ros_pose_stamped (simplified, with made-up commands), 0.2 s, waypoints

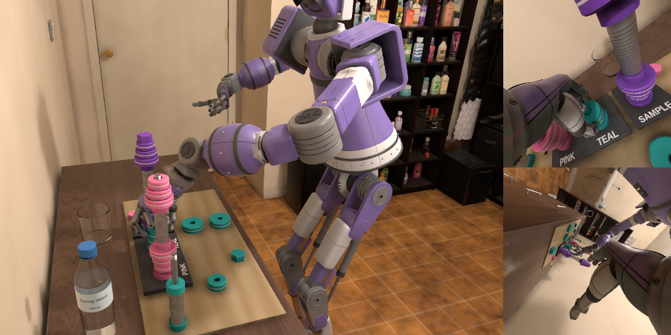R 328 -352 204, 94 30 -15, -30 95 0, 96, tips 15 -12 123, 21 106 124, 4 106 125, -13 107 122. L 578 197 80, 0 0 -100, -100 -1 0, 49, tips 15 -14 124, 24 -78 125, 6 -78 125, -10 -43 56. Base. Camera 666 1133 677, -30 -85 -42, -95 32 3
right_pose: {position: {x: 0.3285, y: -0.3523, z: 0.2040}, orientation: {x: -0.114, y: 0.748, z: 0.099, w: 0.646}}
right_gripper: {position: 0.0960}
right_thumb: {thumb_x: 0.0149, thumb_y: -0.0121, thumb_z: 0.1231}
right_index: {index_x: 0.0211, index_y: 0.1057, index_z: 0.1242}
right_middle: {middle_x: 0.0039, middle_y: 0.1063, middle_z: 0.1253}
right_ring: {ring_x: -0.0125, ring_y: 0.1067, ring_z: 0.1216}
left_pose: {position: {x: 0.5780, y: 0.1967, z: 0.0797}, orientation: {x: 0.710, y: -0.704, z: 0.002, w: 0.001}}
left_gripper: {position: 0.0487}
left_thumb: {thumb_x: 0.0146, thumb_y: -0.0141, thumb_z: 0.1243}
left_index: {index_x: 0.0244, index_y: -0.0779, index_z: 0.1251}
left_middle: {middle_x: 0.0060, middle_y: -0.0777, middle_z: 0.1253}
left_ring: {ring_x: -0.0100, ring_y: -0.0431, ring_z: 0.0561}
base: {forward: 0.0000, left: 0.0000, turn_left: 0.000}

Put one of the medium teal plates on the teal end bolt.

right_pose: {position: {x: 0.3285, y: -0.3523, z: 0.2041}, orientation: {x: -0.114, y: 0.748, z: 0.099, w: 0.646}}
right_thumb: {thumb_x: 0.0149, thumb_y: -0.0120, thumb_z: 0.1231}
right_ring: {ring_x: -0.0126, ring_y: 0.1067, ring_z: 0.1216}
left_pose: {position: {x: 0.5781, y: 0.1966, z: 0.0790}, orientation: {x: 0.710, y: -0.704, z: 0.001, w: 0.001}}
left_gripper: {position: 0.0610}
left_thumb: {thumb_x: 0.0147, thumb_y: -0.0084, thumb_z: 0.1243}
left_index: {index_x: 0.0239, index_y: -0.0835, index_z: 0.1251}
left_middle: {middle_x: 0.0060, middle_y: -0.0834, middle_z: 0.1252}
left_ring: {ring_x: -0.0100, ring_y: -0.0410, ring_z: 0.0618}
base: {forward: 0.0001, left: 0.0000, turn_left: 0.000}
